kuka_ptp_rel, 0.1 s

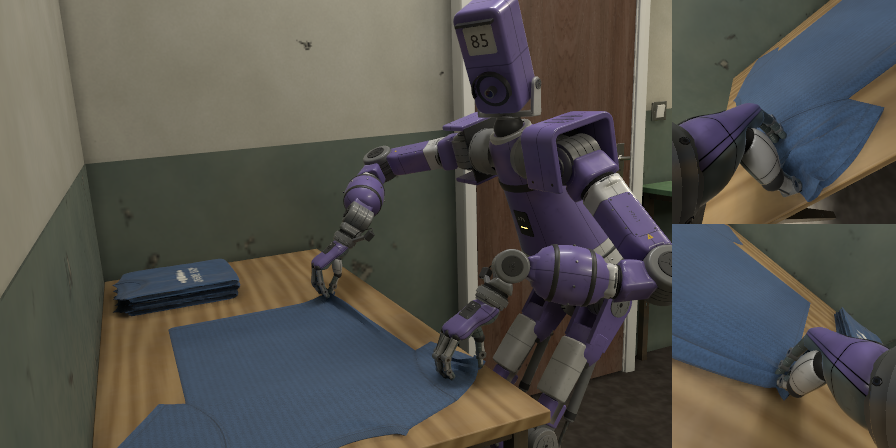R joints 101 64 -103 115 -147 53 -104, 499 -248 835, 0 0 -100, 100 -3 0, 0, tips 14 44 122, 22 55 126, 3 54 125, -13 48 121. L joints 15 50 -8 128 26 -67 34, 412 270 815, 1 -1 -100, -100 3 -1, 67, tips 15 -5 124, 21 -87 125, 4 -88 125, -12 -85 121. Torso joints 427. Base. Camera 1013 1213 1361, -34 -91 -21, -93 36 -7

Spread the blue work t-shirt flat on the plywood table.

L: PTP_REL {A1 0.20, A2 -0.05, A3 -0.10, A4 -0.13, A5 0.02, A6 -0.03, A7 -0.05}
L: GRIP(67.1)
L: SET_thumb({thumb_x 0.0, thumb_y -2.3, thumb_z -0.1})
L: SET_index({index_x 0.0, index_y 2.4, index_z -0.1})
L: SET_middle({middle_x 0.0, middle_y 2.5, middle_z -0.1})
L: SET_ring({ring_x 0.0, ring_y 2.0, ring_z 0.0})
